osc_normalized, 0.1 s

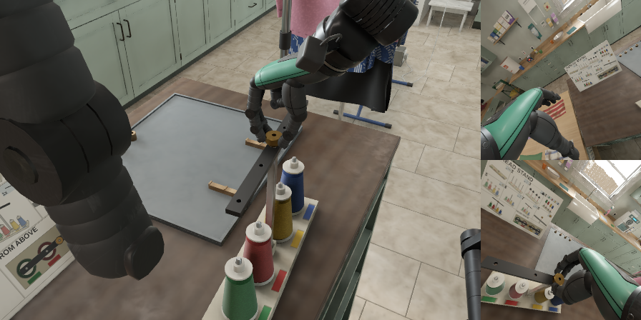R 438 71 280, 2 4 -100, 95 -31 0, 17, tips 17 31 124, 24 62 125, 6 63 126, -10 42 56, -22 42 51. L 417 504 563, 0 1 -100, -100 0 0, 96, tips 15 12 123, 21 -106 124, 4 -106 125, -13 -107 122, -28 -104 102. Base. Camera 316 548 621, 27 -74 -62, -94 -34 -1

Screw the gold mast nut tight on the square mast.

[0.001, -0.003, 0.000, -0.003, 0.000, -0.017, 0.95, 0.000, 0.000, 0.000, 0.000, 0.000, 0.000, 0.000, 0.000, 0.000, 0.000, 0.000, 0.000, 0.000, 0.000, 0.000, 0.000, 0.000, 0.000, 0.000, 0.000, 0.000, -1.00, 0.000, 0.000, 0.000, 0.000, 0.000, 0.000, 0.000, 0.000, 0.000, 0.000, 0.000, 0.000, 0.000, 0.000, 0.000, 0.000, 0.000, 0.000]
